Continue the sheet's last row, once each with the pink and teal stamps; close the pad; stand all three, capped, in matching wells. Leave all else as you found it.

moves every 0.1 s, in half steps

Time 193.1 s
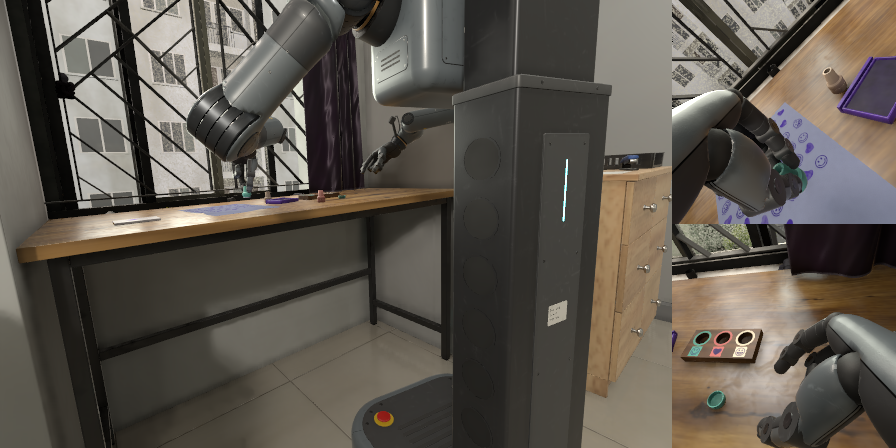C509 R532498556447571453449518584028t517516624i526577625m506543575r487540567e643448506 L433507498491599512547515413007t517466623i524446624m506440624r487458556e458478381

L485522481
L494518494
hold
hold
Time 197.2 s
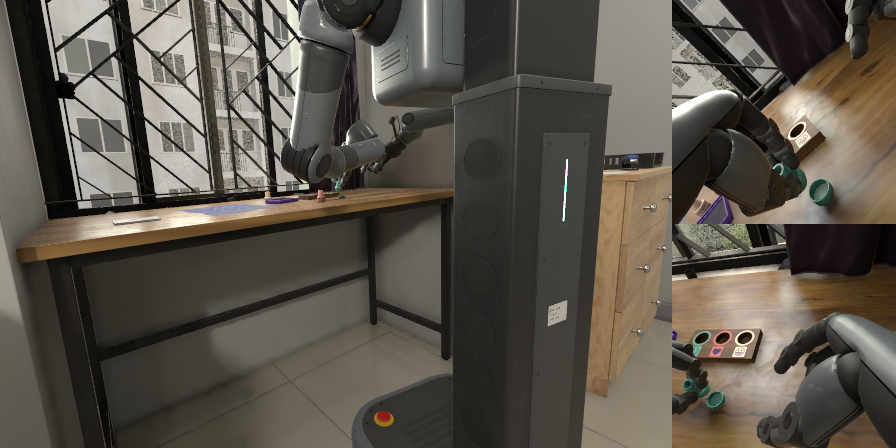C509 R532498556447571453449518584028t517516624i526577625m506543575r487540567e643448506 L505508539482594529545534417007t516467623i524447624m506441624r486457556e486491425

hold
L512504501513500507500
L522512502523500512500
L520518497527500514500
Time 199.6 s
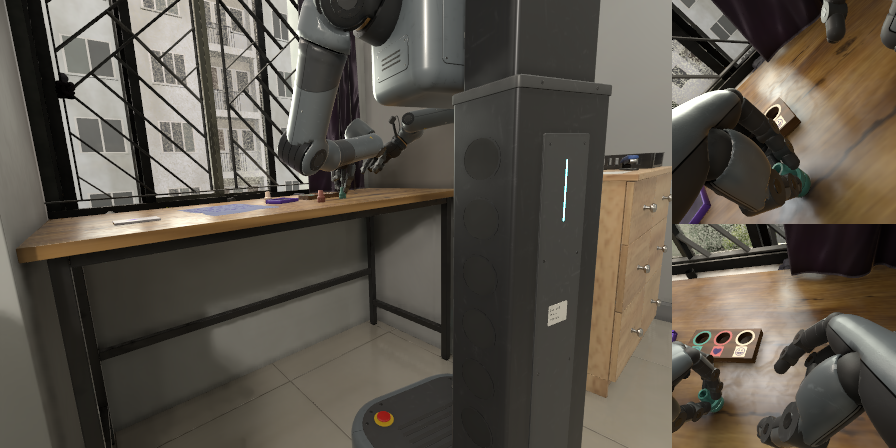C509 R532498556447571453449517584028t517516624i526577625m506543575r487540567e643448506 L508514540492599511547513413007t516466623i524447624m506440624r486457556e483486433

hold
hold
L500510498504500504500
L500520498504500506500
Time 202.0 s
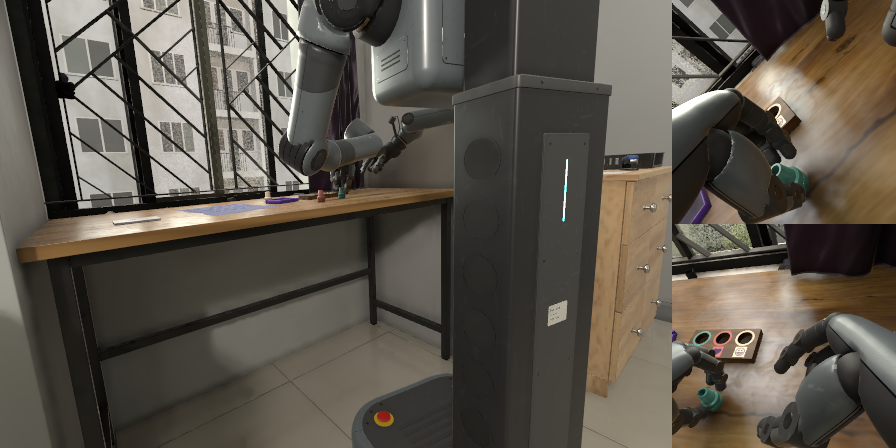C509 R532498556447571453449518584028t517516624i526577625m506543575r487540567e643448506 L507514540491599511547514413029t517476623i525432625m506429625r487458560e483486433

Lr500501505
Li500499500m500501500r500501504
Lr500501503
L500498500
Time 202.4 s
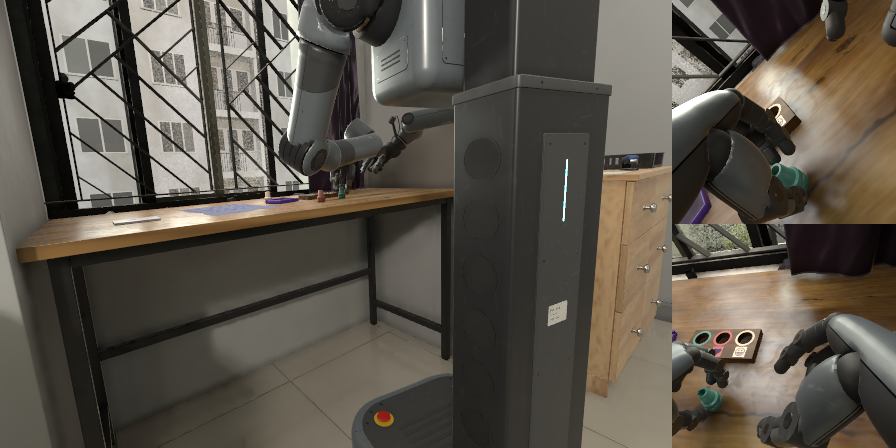C509 R532498556447571453449518584028t517516624i526577625m506543575r487540567e643448506 L507514540491599511547514413032t517477623i526429625m506429625r487460566e483486433

hold
hold
L500498498
L500494498
L500490500
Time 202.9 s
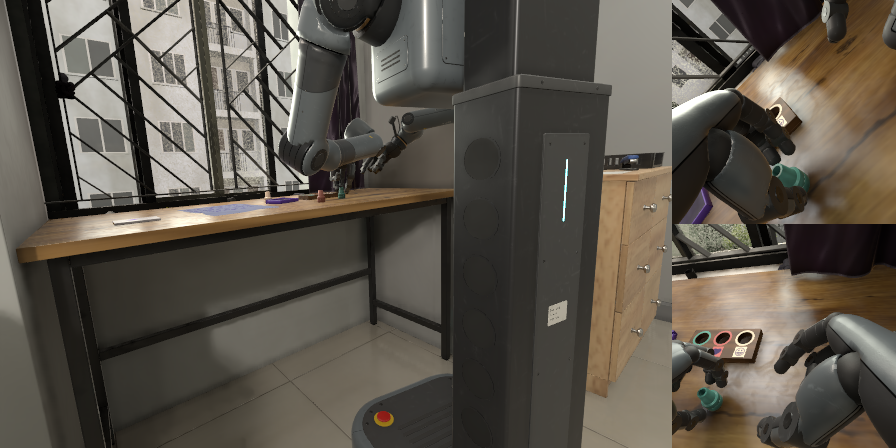C509 R532498556447571453449518584028t517516624i526577625m506543575r487540567e643448506 L508513540491599511547514413032t517478623i526429625m506429625r487460566e483486433

L500482500
L500476500
L500468500
L500462500e495490512
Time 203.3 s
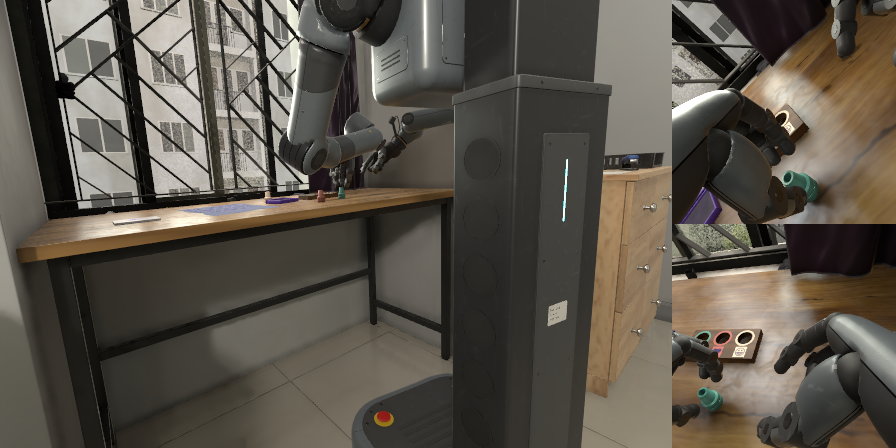C509 R532498556447571453449518584028t517516624i526577625m506543575r487540567e643448506 L507508540491599511547514413032t517478623i526429625m506429625r487460566e483486435

L502462500e493490513
L500468500
L500482500
hold
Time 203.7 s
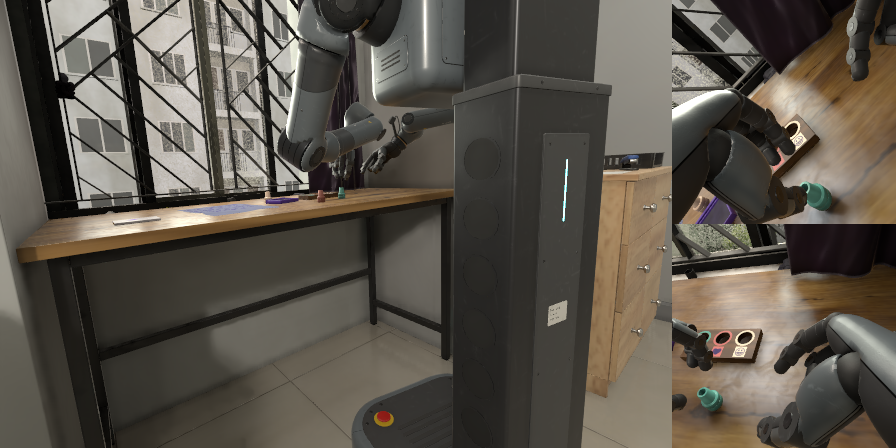C509 R532498556447571453449518584028t517516624i526577625m506543575r487540567e643448506 L508502540491599511547514413032t517478623i526429625m506429625r487460566e482484437

L500500500
hold
B500500501
B500500510
B500500527
R496500498 L496500498 B500500546
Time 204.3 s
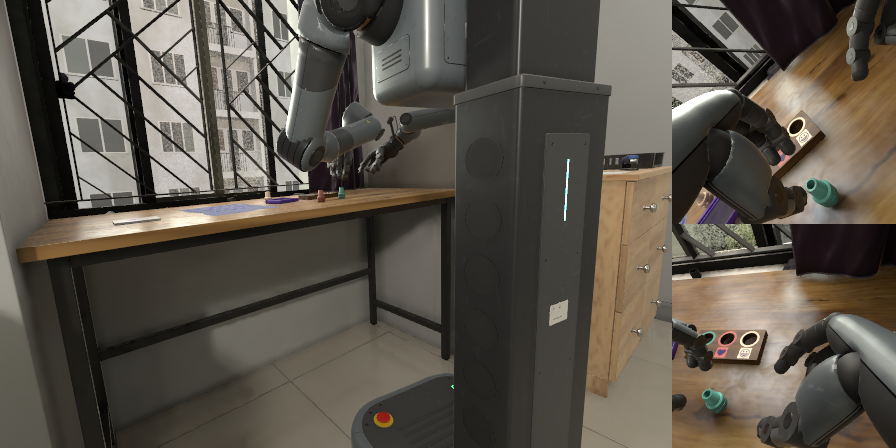C509 R528498555449571451446517582028t517516624i526577625m506543575r487540567e640448508 L504502538490599510549514414032t517478623i526429625m506429625r487460566e482484434

B500500559
B500500563
B500500560
B500500550
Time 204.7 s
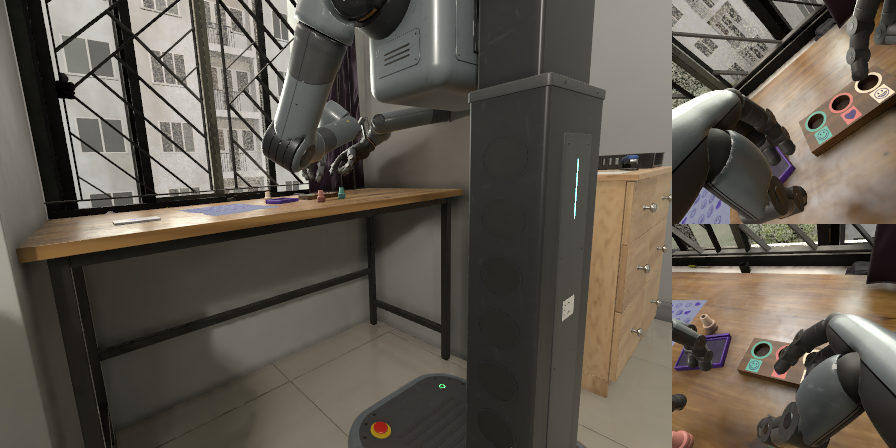C509 R500498546459571443432518571028t517516624i526577625m506543575r487540567e620448520 L480502525489599509564514425032t517478623i526429625m506429625r487460566e478484418

B500500536
B500500517
R502500502
R504500502 L504500502
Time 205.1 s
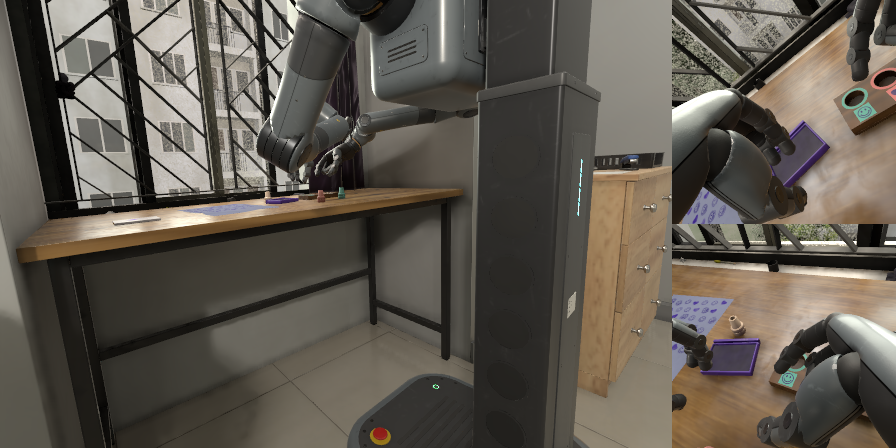C509 R490498541463571440427518566028t517516624i526577625m506543575r487540567e612448524 L472502518489599508569514429032t517478623i526429625m506429625r487460566e477484412

hold
hold
hold
hold
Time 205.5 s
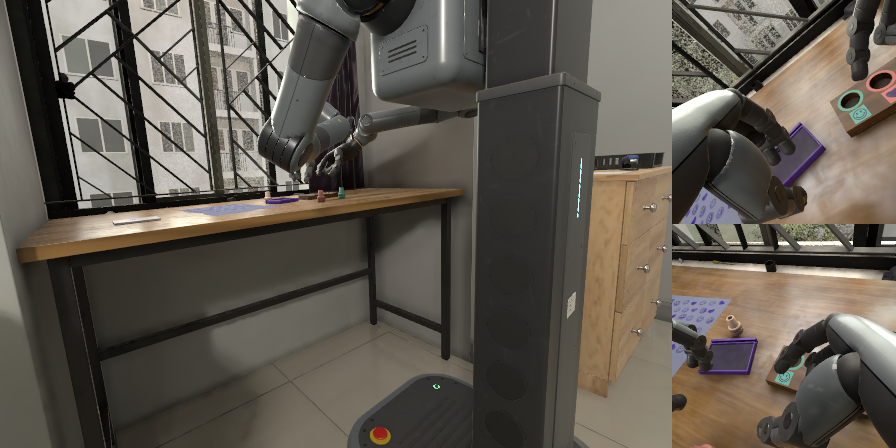C509 R492498541462571440428518567028t517516624i526577625m506543575r487540567e613448524 L473502519488599508569514429032t517478623i526429625m506429625r487460566e477484413

hold
R527500508502514498500t500499500i500501500 L477500482t500501501i500498500m500499500
R553502514502530494500t500493500i501507500 L449502459498502498500t500507501i501493500m500493500
R565500516504536494500t500487500i501512500 L430502445498502496500t500512500i501488500m500488500
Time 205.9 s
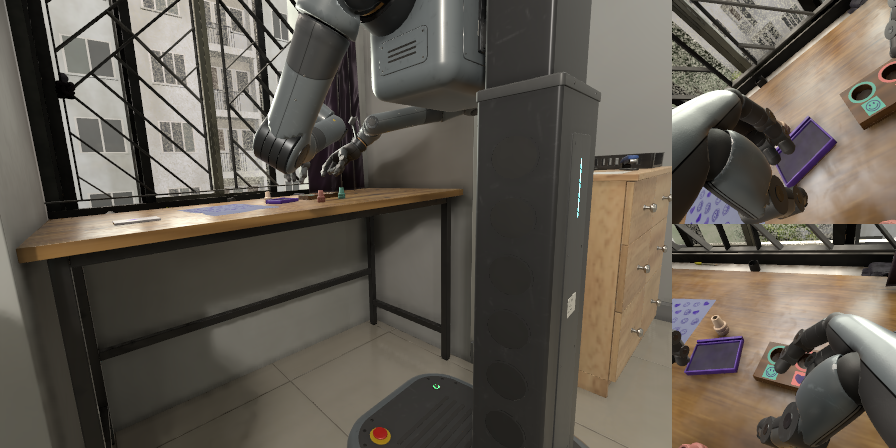C509 R497499543458572445436519574030t517514624i526579625m506543575r487540567e619445522 L467502515489599507569513428036t517479624i526427625m506427625r487460566e475485408

R563498514504536496500t500483500i502516500 L422502437498502496500t500516500i502484500m500484500
R563500516502534496500t500482499i502517500 L417504435498502496500t500518500i502483500m500482500e467498432
R563502518502534494500t500483498i502517499 L415504436498502498500t500513500i501488500e467492432
R561502516504536494500 L415502436498502498500i501493500
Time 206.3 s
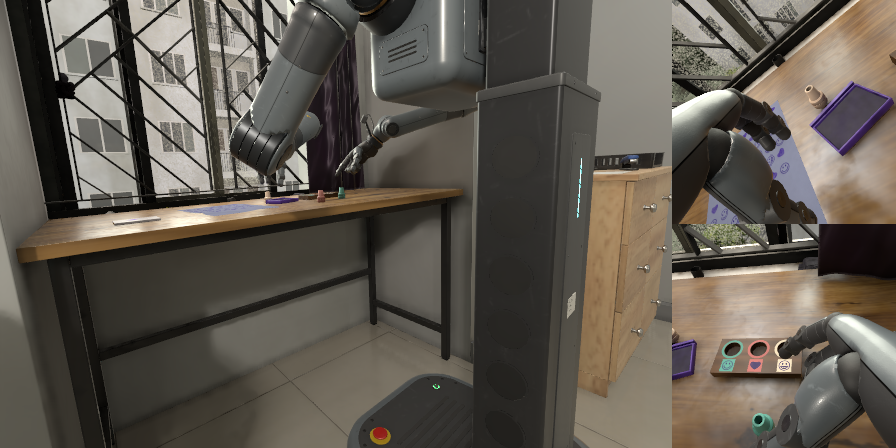C509 R509499547449575458455519587058t517496624i528598625m506543575r487540567e631441517 L452503503491599506568510427071t517497624i528409625m506409625r487460566e468485394

R561502516504536494500 L415502436498502496500
R561502516502536494500 L415502436498502496500
R563502518502536494500 L415504434496502498500
R563502518504536494500 L415504436496504498500
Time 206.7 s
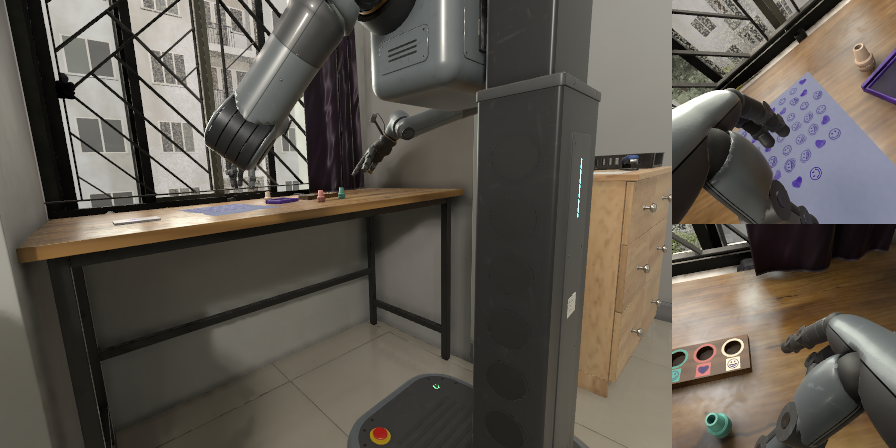C509 R524499552443578476485518597071t517487622i529606624m506543575r487540567e640439511 L431504486494600504567507426080t517501624i528405625m506405625r487460566e464482380

R563500516504536494500 L415502436498502496500
R561502516502536494500 L415502436498502496500
R561502516502534494500 L417504435498502498500
R561502516504534494500 L415504436498502498500e481472457
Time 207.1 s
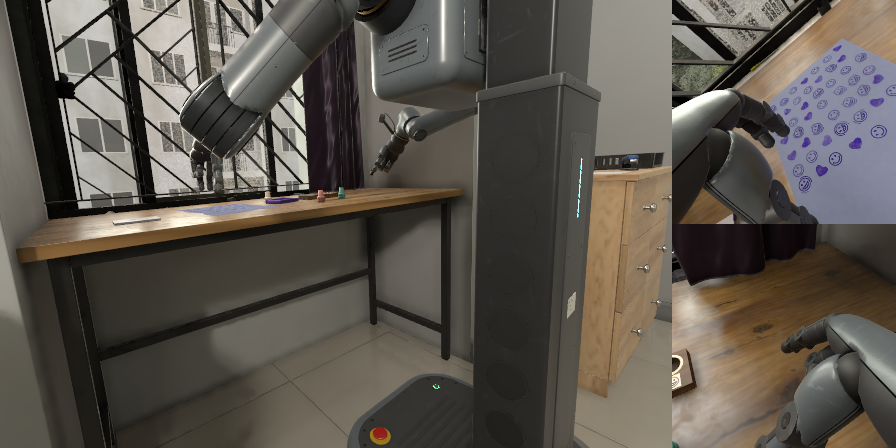C509 R538499556442581494512517598071t517487622i529606624m506543575r487540567e646435506 L413504472496600503565504424080t517501624i528405625m506405625r487460566e460478370

R559502516504536494500 L415504436498502496500
R559502516504536494500 L415502436498502496500
R559502516504536494500e509484491 L415502434498502498500
R559502516502536494500 L415502432498502498500
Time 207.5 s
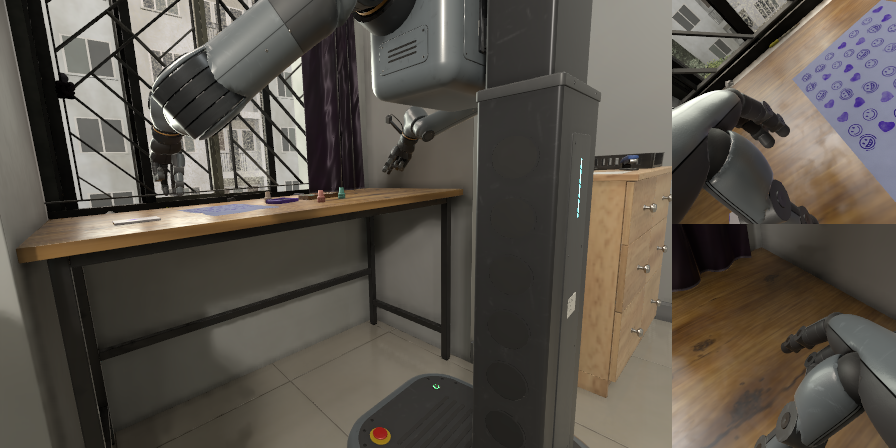C509 R551500560446583511539513591071t517487622i529606624m506543575r487540567e649432503 L394505458499600501563501423080t517501624i528405625m506405625r487460566e456471363

R559502516502534494500 L417504433498502498500
R559502516504534494500 L424508441496502498500
R559502516504536494500e509534483 L432512448
R559502516503536492500e514562473 L458524469498500498500
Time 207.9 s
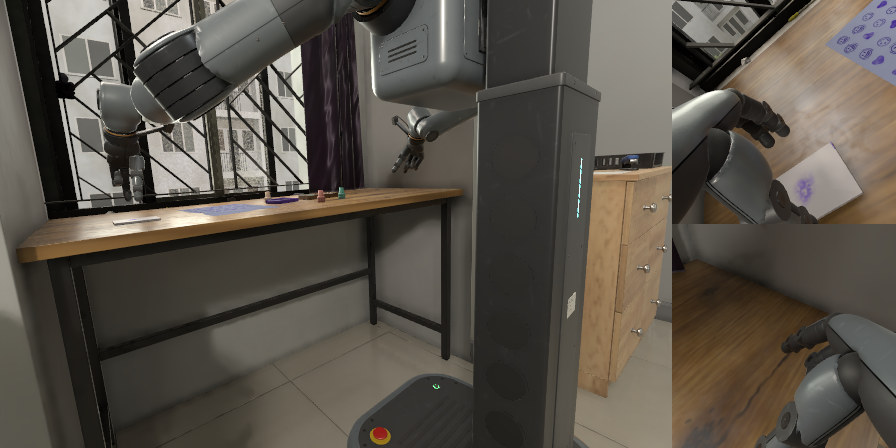C509 R564500564454585526562509578071t517487622i529606624m506543575r487540567e651433500 L377507445501600499562499422080t517501624i528405625m506405625r487460566e453466362

R561504516501536492500e508554477 L483534487
R559510518502536494500e501542486 L496524496
R553516516504534494500e499550484 L498508498500500502500
R537526510502522496500e495544488
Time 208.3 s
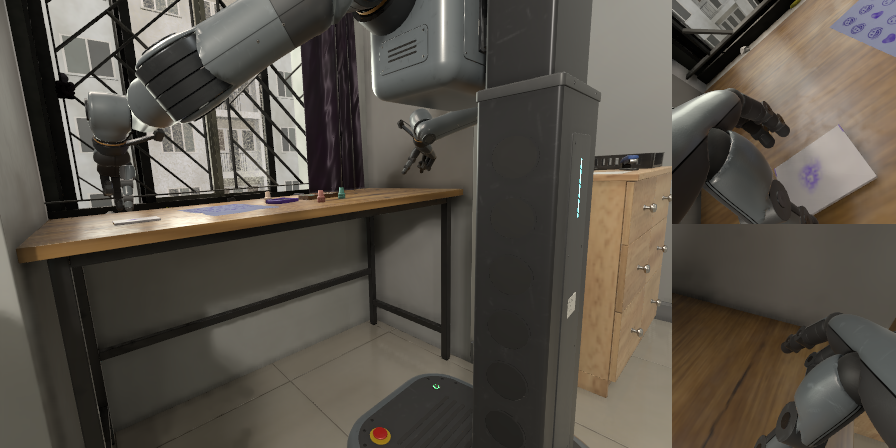C509 R578502569467586538581505559071t517487622i529606624m506543575r487540567e652444496 L375512443501600499562498422080t517501624i528405625m506405625r487460566e453467363

R516532505502510498500e494530494
R506524502502504498500
hold
hold
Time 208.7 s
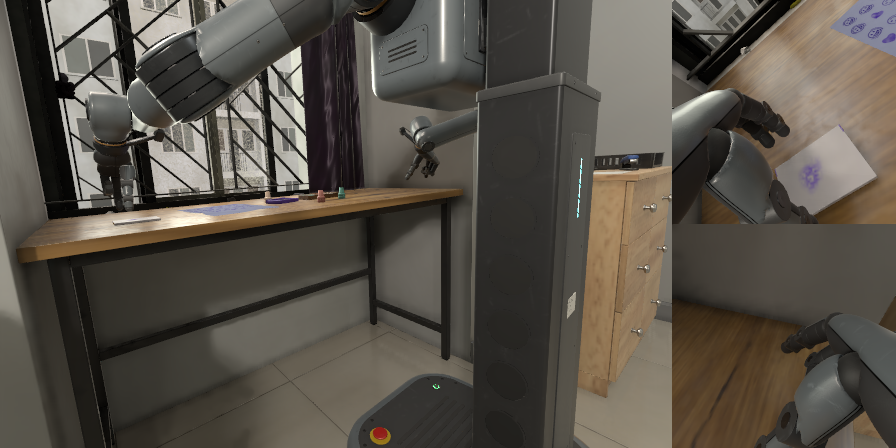C509 R580507569470587540584503554071t517487622i529606624m506543575r487540567e652448495 L375512443501600499562499422080t517501624i528405625m506405625r487460566e453467363

hold
hold
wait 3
L513512511500502500500
L524526522
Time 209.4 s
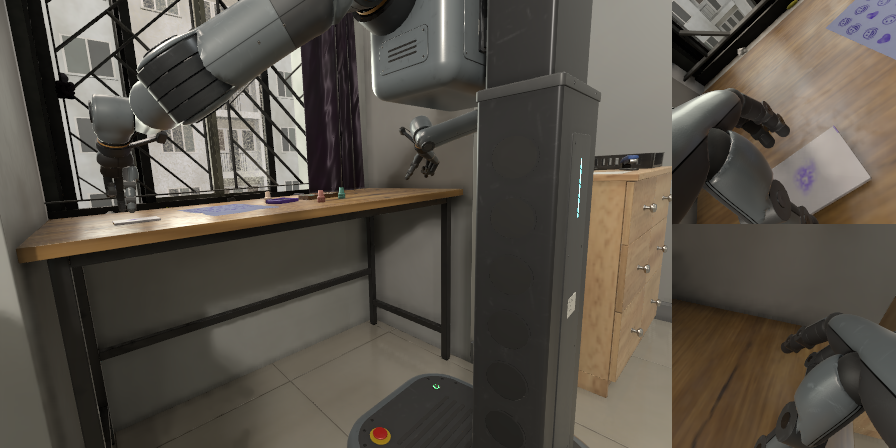C509 R580507569470586540584503555071t517487622i529606624m506543575r487540567e652448495 L377514445501600499561498421080t517501624i528405625m506405625r487460566e454467363

R502500502 L519532519500502500500
L507530510
L502522502
R498500498 L500512498
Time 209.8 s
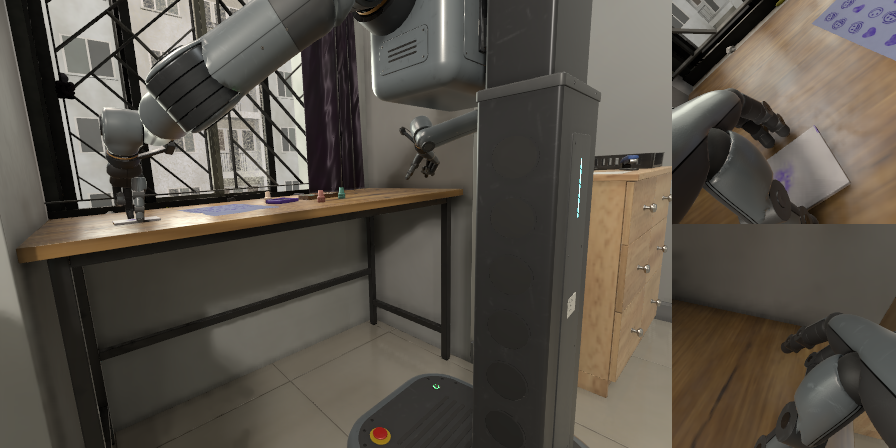C509 R580507570470586540584503555071t517487622i529606624m506543575r487540567e652448495 L378519447500600499561499421080t517501624i528405625m506405625r487460566e455470364

L500506498
L500506498
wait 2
L500508498t500496500i500504500m500506500
Lt500490500i499510500m500511500
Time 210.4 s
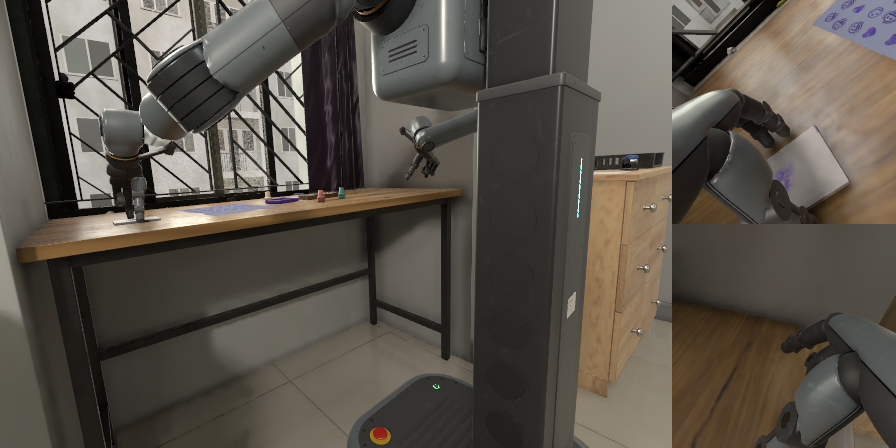C509 R580507569470586540584503555071t517487622i529606624m506543575r487540567e652448495 L378519447500600499561500421079t517501624i528406625m506405624r487460566e455470364

L502510498t500490500i499510500
L502510498t500497500i500501500m500502500
Lt500494500i500503500m500502500r500500497
Li500503500m500503500
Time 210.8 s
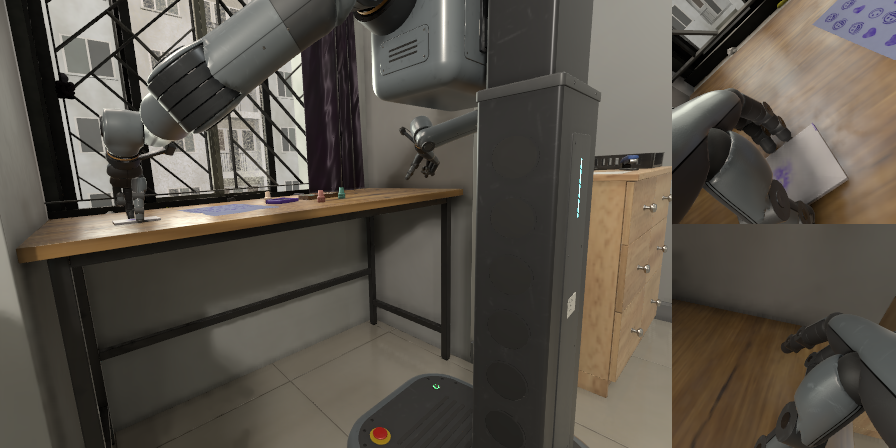C509 R580507569470586540584503555071t517487622i529606624m506543575r487540567e652448495 L378519447500600500561500421065t517493624i527411625m506413624r487460566e455470364

L500512498r500500497
L500514498t501495500i500504500m500504500r500500497
L510514493t501494500i500504500r500500497
L523514486r500500497
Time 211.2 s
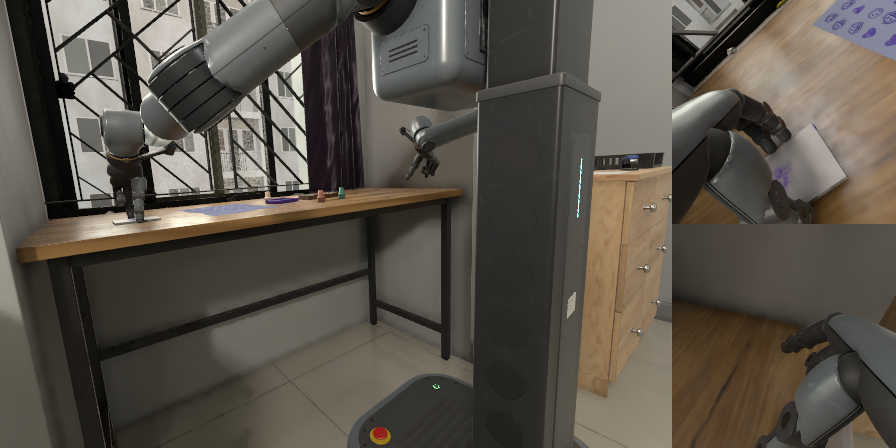C509 R581507569470586540584503555071t517487622i529606624m506543575r487540567e652448495 L379519447500600500561500421061t516491624i527413625m506414624r487460561e455470364

L541514477i500504500m500505500r500499497
L556514470
L570516465
L581516460
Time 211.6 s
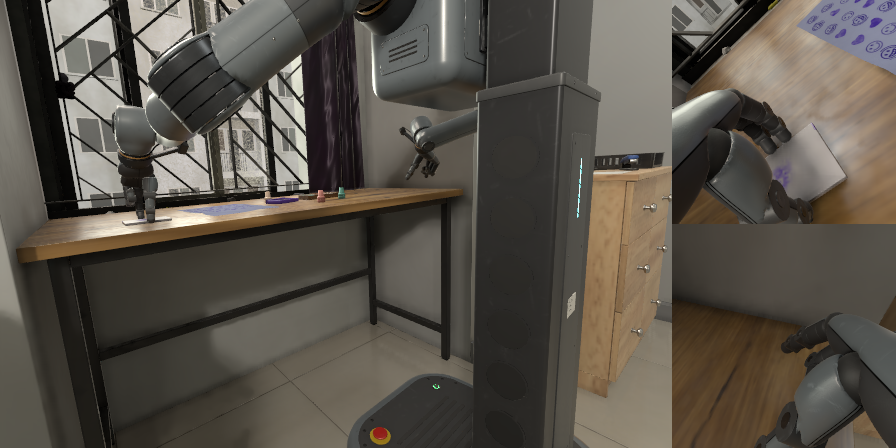C509 R580507569470586540584503555071t517487622i529606624m506543575r487540567e652448495 L389519441499600500561500421060t516490624i527413625m506414624r487459559e461472354

L589516456498498496500
L593514454
L595514457
L598514467
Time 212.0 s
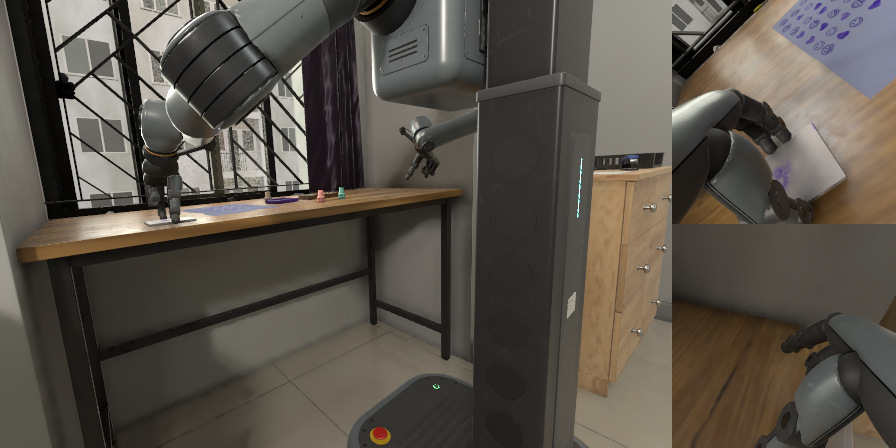C509 R580507569470586540584503555071t517487622i529606624m506543575r487540567e652448495 L409519433500600500562500422060t516490624i527413625m506414624r487459558e473472340

L599514487
R500500500 L597514513
L593514536
L588514552
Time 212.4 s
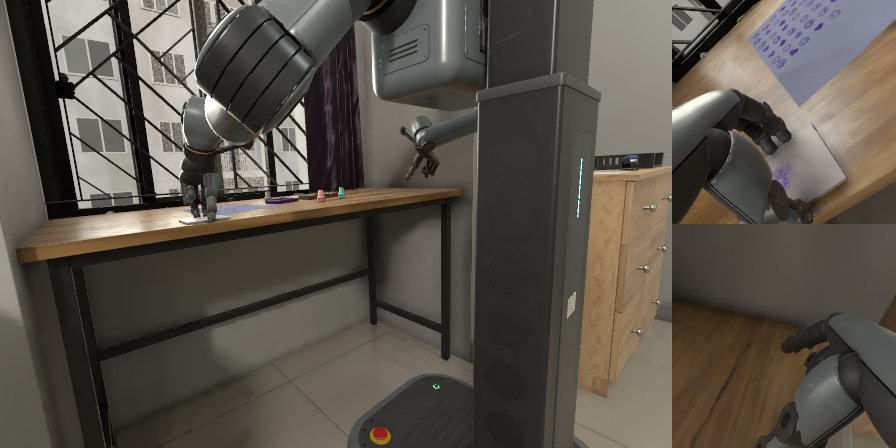C509 R581507569470586540584503555071t517487622i529606624m506543575r487540567e652448495 L428519435500600500562500422060t516491624i527414624m506415624r487459558e483475335

L584512560
L584512562
L582512563
L582512561
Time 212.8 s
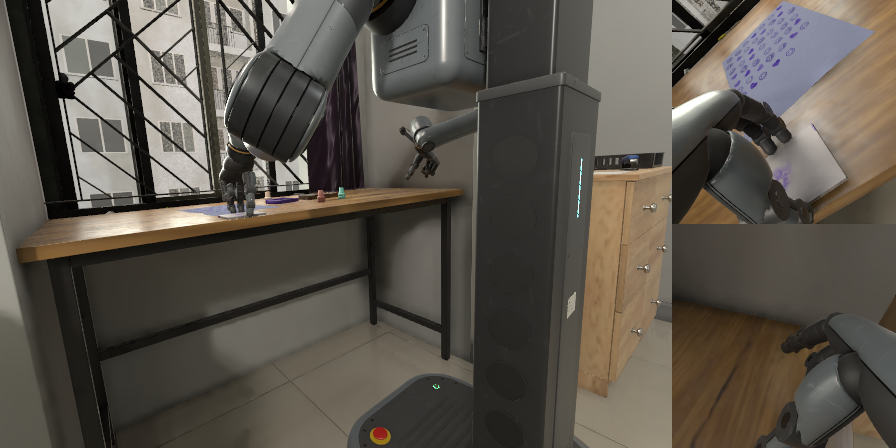C509 R581507569470586540584503555071t517487622i529606624m506543575r487540567e652448495 L446519448500600500562500422060t516491624i527414624m506415624r487459558e486483343

L582512563
L582512563
L582512563
L582512563
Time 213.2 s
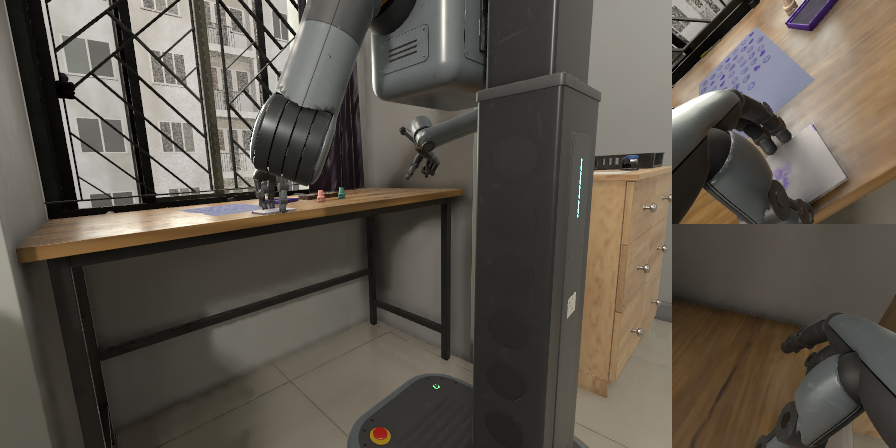C509 R581507569470586540584503555071t517487622i529606624m506543575r487540567e652448495 L463518461500600500562500422060t516491624i527414624m506415624r487459558e488490355

L582512563
L582512563
R498500502 L582512561
L582512561
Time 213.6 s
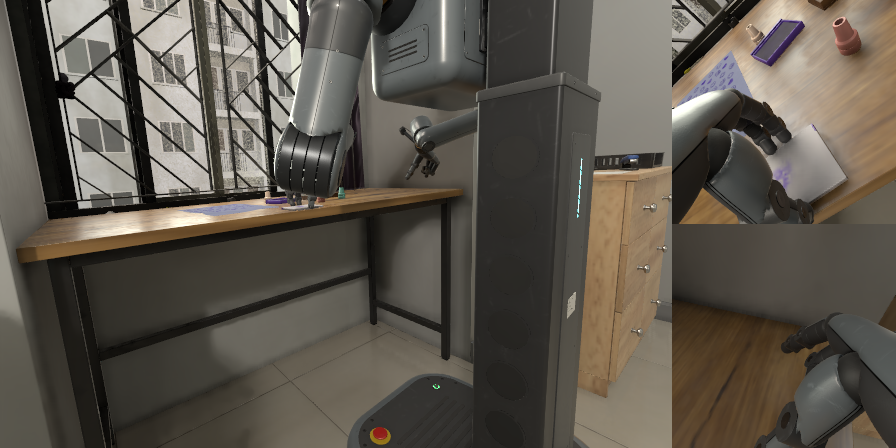C509 R580507569470586541584503555071t517487622i529606624m506543575r487540567e652448495 L480518474500600500563500422060t516491624i527414624m506415624r487459558e493496369

L582512563
L582512563
L582512563
L580512563
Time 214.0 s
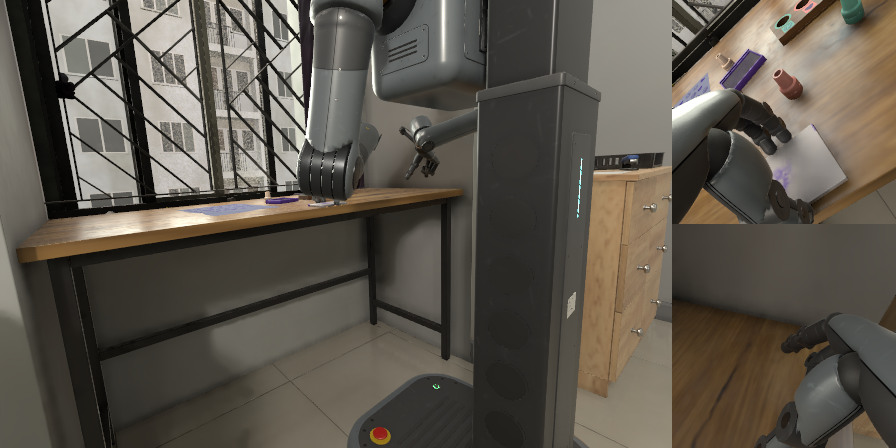C509 R580507569470586541584503555071t517487622i529606624m506543575r487540567e652448495 L497518488500600500563499422060t516491624i527414624m506415624r487459558e499498384

L582512563498502498500
L582512561
L582512557
L582512553498500498500
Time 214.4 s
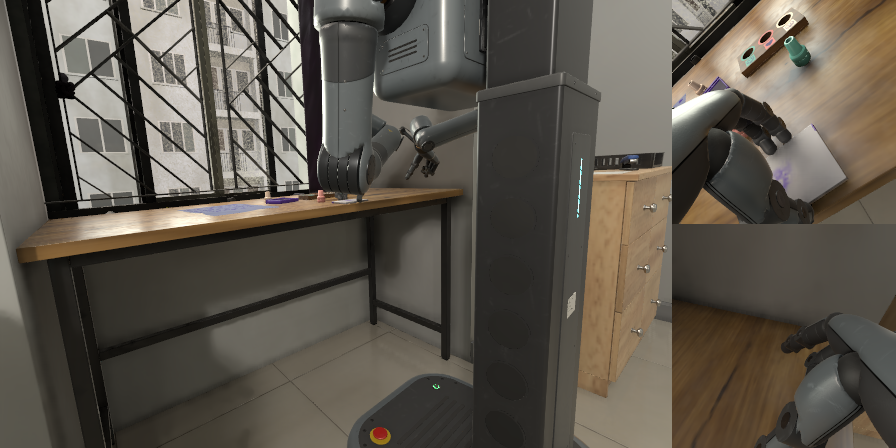C509 R580507569470586541584503555071t517487622i529606624m506543575r487540567e652448495 L514518501500600500562499422060t516491624i527414624m506415624r487459558e507497399

L571512541
L540512521e496492528
L525512510e479494519
L517512507e479494517
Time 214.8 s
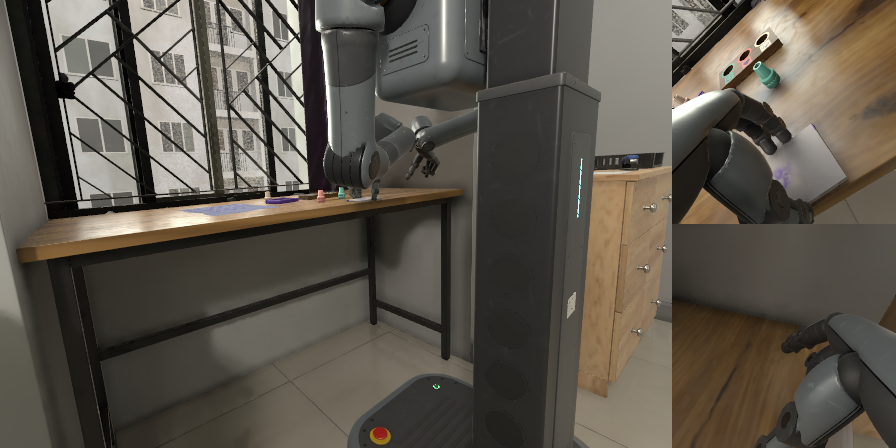C509 R580507569470586540584503555071t517487622i529606624m506543575r487540567e652448495 L524518507500600500562500422060t517491624i527414624m506415624r487459558e508495407

L519512507e479492517
L527512508e482490523
L533512510e490490525
L527512508
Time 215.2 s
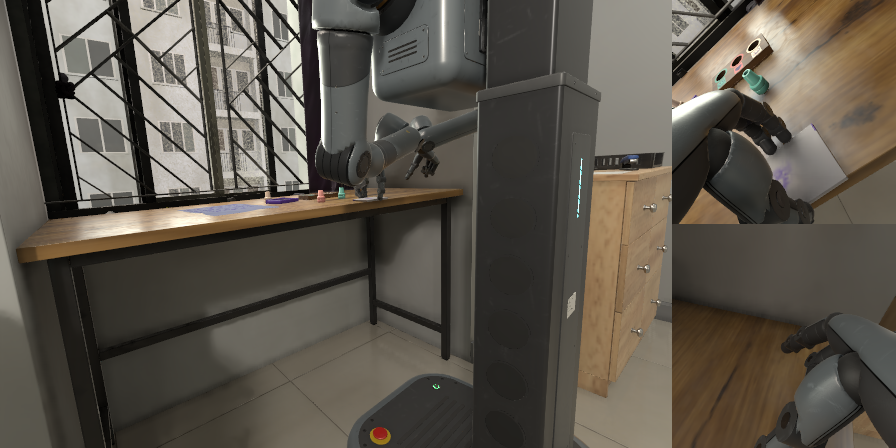C509 R580507569470586540584503555071t517487622i529606624m506543575r487540567e652448495 L530518509500600500562500422060t517491624i527414624m506415624r487459558e505493412

hold
hold
L500500502500500500500
Lt500494500m500503500r500499499
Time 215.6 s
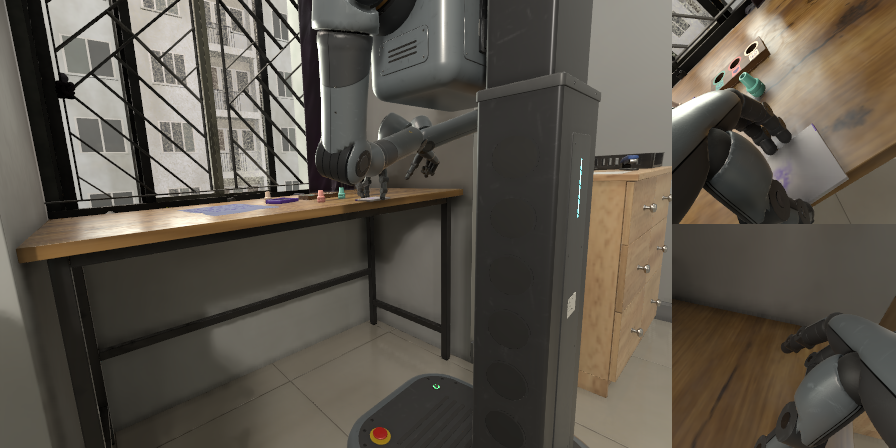C509 R580507569470586540584503555071t517487622i529606624m506543575r487540567e652448495 L531518510500600500562500422060t517491624i527414625m506416624r487459558e505493413

hold
L500502500
hold
hold
Le471490512
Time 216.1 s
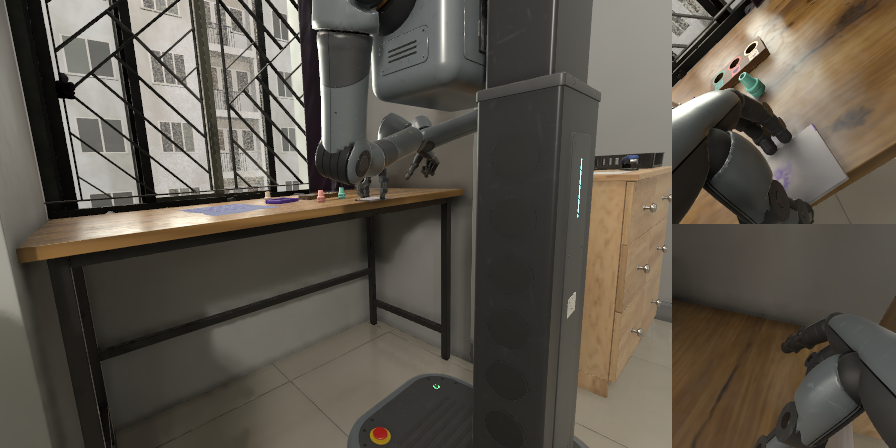C509 R580507569470586540584503555071t517487622i529606624m506543575r487540567e652448495 L531518510500600500562500422060t516491624i527414625m506415624r487458558e505493413

Le442480526
L496502500t500493499m500504499e434472533
Le436468534
L498502502e438462536
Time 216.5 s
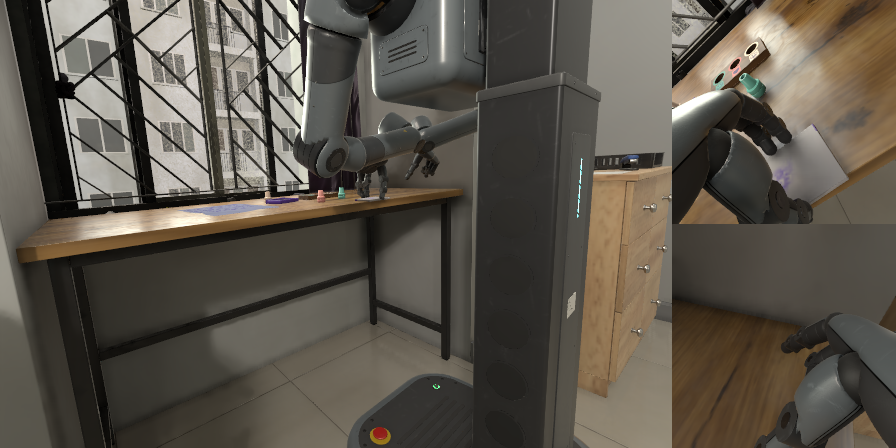C509 R580507569470586540584503555071t517487622i529606624m506543575r487540567e652448495 L531518510500600500562500422058t516490623i527414625m506416624r487458558e492487419

Le442456536
L498500502t500496500m500503500r500500501e448452536
Lt501497500m500502500r500501502e464464527
Lt501498500r500501503
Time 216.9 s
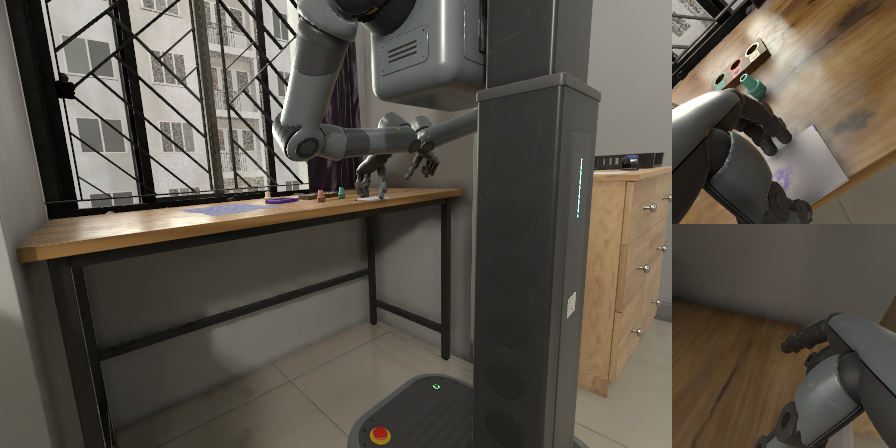C509 R580507570470586540584503555071t517487622i529606624m506543575r487540567e652448495 L531518510500600500562500422058t516490623i527415625m506417624r487458558e481478426

Li500501500r500501503
Lt500499500m500501500r500501503
Lr500500503
hold
